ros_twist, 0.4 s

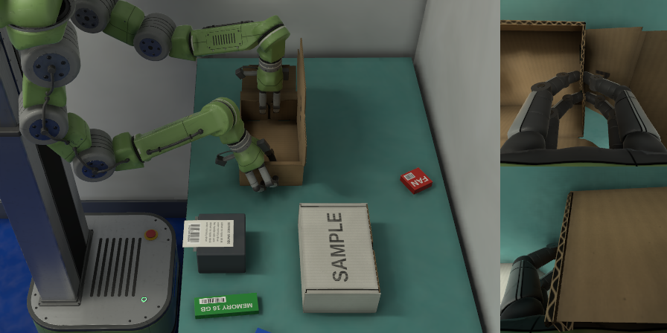R 533 -125 15, 51 -3 -86, 3 100 -2, 8, tips 18 -14 127, 18 10 126, -18 9 127, -18 -14 127. L 532 112 51, 0 3 -100, 2 100 3, 0, tips 18 3 144, 18 -11 146, -18 -6 145, -18 7 145. Base. Camera 466 -1310 1355, 1 68 -74, 100 -1 0

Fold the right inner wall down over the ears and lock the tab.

right_twist: {linear: {x: 0.000, y: -0.001, z: -0.005}, angular: {x: 0.00, y: 0.00, z: 0.00}}
right_gripper: {position: 0.010}
right_thumb: {thumb_x: 0.000, thumb_y: -0.012, thumb_z: 0.007}
right_index: {index_x: 0.000, index_y: 0.016, index_z: 0.009}
right_middle: {middle_x: 0.000, middle_y: 0.017, middle_z: 0.010}
right_ring: {ring_x: 0.000, ring_y: -0.014, ring_z: 0.008}
left_twist: {linear: {x: 0.000, y: 0.000, z: 0.000}, angular: {x: 0.00, y: 0.00, z: 0.00}}
left_gripper: {position: 0.000}
left_thumb: {thumb_x: 0.000, thumb_y: 0.000, thumb_z: 0.000}
left_index: {index_x: 0.000, index_y: 0.000, index_z: 0.000}
left_middle: {middle_x: 0.000, middle_y: 0.000, middle_z: 0.000}
left_ring: {ring_x: 0.000, ring_y: 0.000, ring_z: 0.000}
cmd_vel: {linear: {x: 0.000, y: 0.000}, angular: {z: 0.000}}
